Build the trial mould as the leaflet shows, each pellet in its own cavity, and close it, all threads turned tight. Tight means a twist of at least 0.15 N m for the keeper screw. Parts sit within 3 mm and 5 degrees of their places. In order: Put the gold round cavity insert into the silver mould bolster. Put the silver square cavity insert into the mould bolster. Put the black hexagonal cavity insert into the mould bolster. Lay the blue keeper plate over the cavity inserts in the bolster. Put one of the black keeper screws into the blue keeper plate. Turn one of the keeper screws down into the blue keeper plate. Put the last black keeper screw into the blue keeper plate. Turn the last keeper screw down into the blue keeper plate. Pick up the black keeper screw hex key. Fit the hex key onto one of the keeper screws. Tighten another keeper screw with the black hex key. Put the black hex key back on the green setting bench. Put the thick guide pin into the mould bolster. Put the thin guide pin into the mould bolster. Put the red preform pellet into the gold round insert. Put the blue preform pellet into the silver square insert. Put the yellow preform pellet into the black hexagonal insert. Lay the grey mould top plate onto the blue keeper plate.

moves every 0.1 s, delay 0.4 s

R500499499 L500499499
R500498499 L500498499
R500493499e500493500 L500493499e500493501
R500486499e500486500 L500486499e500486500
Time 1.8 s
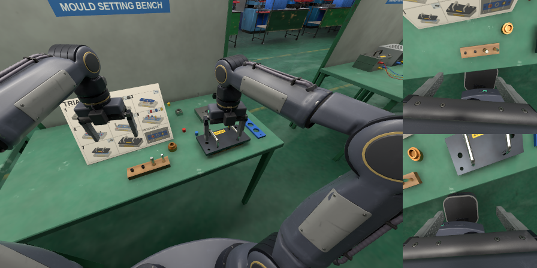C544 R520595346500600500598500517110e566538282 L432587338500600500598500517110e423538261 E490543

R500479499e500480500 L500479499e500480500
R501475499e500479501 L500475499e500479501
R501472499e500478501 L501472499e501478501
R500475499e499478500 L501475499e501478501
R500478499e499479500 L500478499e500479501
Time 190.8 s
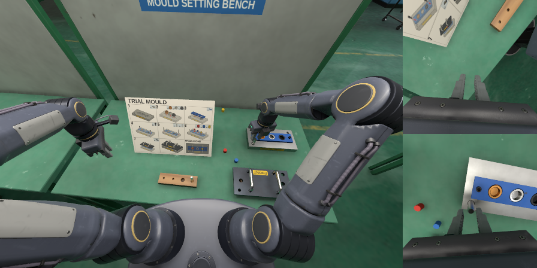C555 R572662357499600501598500518025e582551301 L411631320500600500538500407019e422534253 E500554

R446496465500502500500
R445497465499503500500
R446497465499503500500
R446497465500503500500
R445498464500504501500
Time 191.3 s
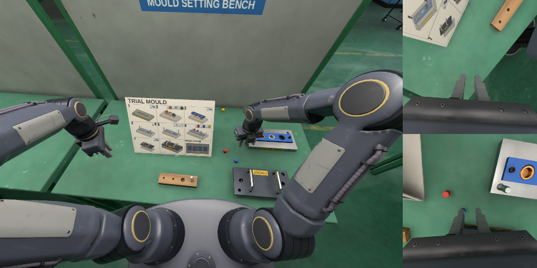C555 R550658344500600501599500515023e575544295 L411631320500600500538500407019e422534253 E500554

R445499464500506501500
R446500465500508500500
R446500466500510500500
R448500467500510501500
R455500471500509501500
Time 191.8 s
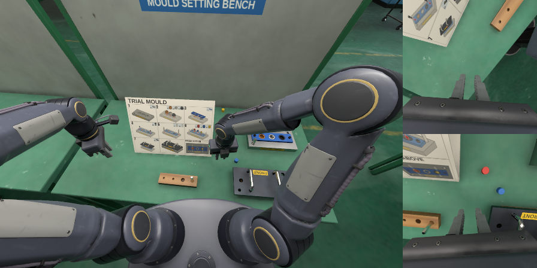C555 R520657326500600500600500508023e561539293 L411631321500600500538500407019e422534253 E500554

R467500478499506500500
R479500485499504500500
R491499494500502501500
hold
hold
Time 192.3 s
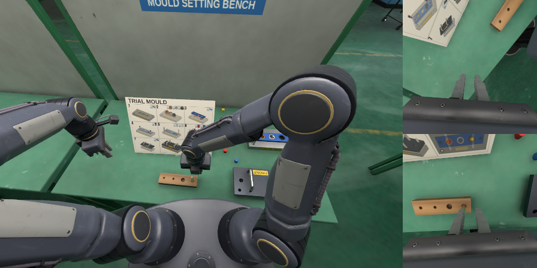C555 R494657310501600501600500492023e541538291 L411631321500600500538500407019e422534253 E500554

R502500499
R502505499
R503516498
R503524498
R502524499e486511514
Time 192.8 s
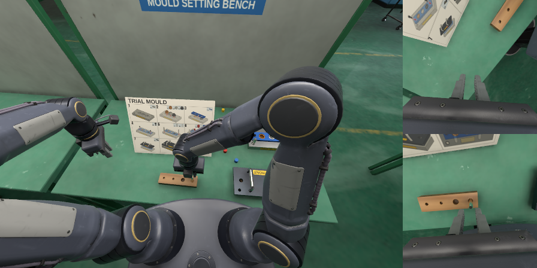C555 R490657308500600500599500490023e537538290 L411631321500600500538500407019e422534253 E500554

R501520499e488510513
R501517499e488509509
R501513499e490507505
R501507499e494504503
Re498501501
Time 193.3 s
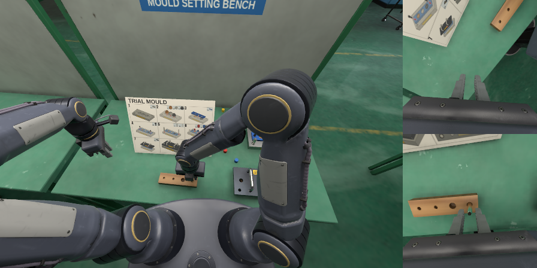C555 R491667308500600500599500490023e532542294 L411631321500600500538500407019e422534253 E500554

hold
R501499499499500500477
hold
hold
hold
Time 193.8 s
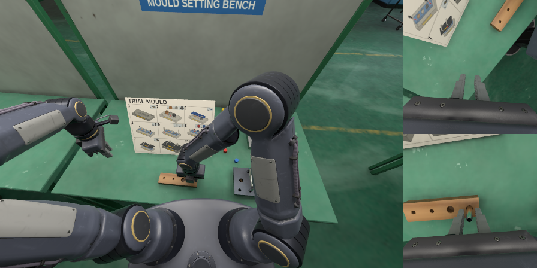C555 R491671308500600500599500490023e528544297 L411631321500600500538500407019e422534253 E500554

hold
R501500499
hold
hold
R501488499
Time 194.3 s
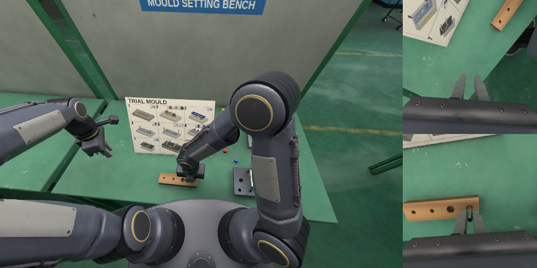C555 R491671308500600499599500490011e528545297 L411631321500600500538500407019e422534253 E500554

R502478500
R509477502
R518484506
R533488513
R546489520
R557489524
R561490526501499500500
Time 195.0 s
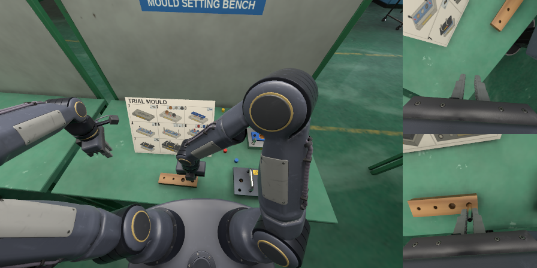C555 R492665308500600500599500490010e534541295 L411631321500600500538500407019e422534253 E500554

R561490527
R561490528
R562490528
R560490528
R560489530
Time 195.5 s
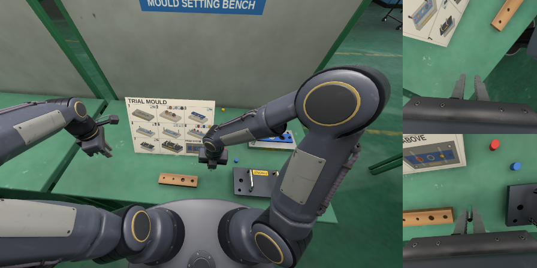C555 R516659319499600500600500490010e555538292 L411631321500600500538500407019e422534253 E500554

R558489531
R558491533500499500500
R558494533
R558498533
R557501532
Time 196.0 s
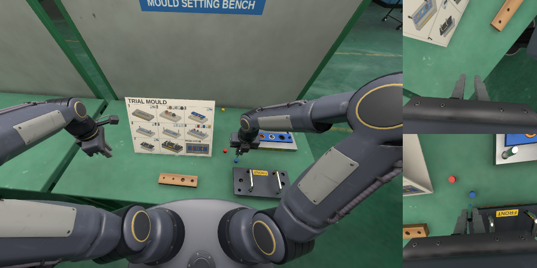C555 R548654334499600500600501491010e573538286 L411631321500600500538500407019e422534253 E500554

R556504531501499499500
R558505531
R558507530
R558508530
R556509529
